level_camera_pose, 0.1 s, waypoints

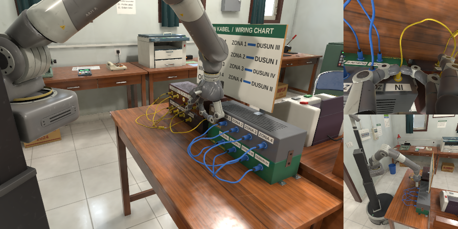R 151 369 880, 1 99 15, -55 -12 83, 0, tips 0 -14 159, 30 101 173, 0 8 160, -30 100 173. Base. Camera 494, 0 37 93, 100 0 0
R538592470501599515445488583000t500500500i500500500m500500500r500500500 B500500500

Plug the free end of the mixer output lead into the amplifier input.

R538592470501599515444488582015t500493499i500520486m500511500r500519488
